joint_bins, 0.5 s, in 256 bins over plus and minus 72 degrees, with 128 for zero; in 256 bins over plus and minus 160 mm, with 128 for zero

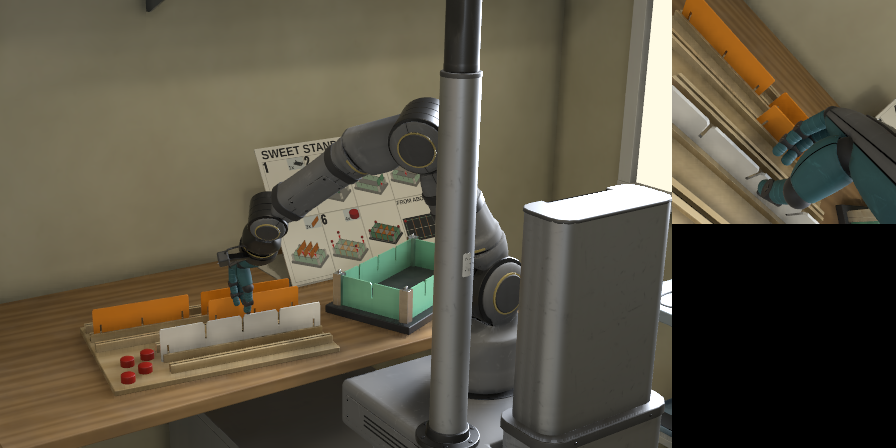R joints -95 20 -58 118 -24 28 68, 423 231 943, 0 -1 -100, 99 -13 1, 27, tips 12 19 104, 18 59 106, 4 58 105. Torso joints 530. Base. Camera -1020 942 1597, 81 -50 -30, -53 -85 0

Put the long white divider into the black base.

136 140 136 131 134 114 130 33 128 134 128 128 119 128 128 122 128 128 128 128 128
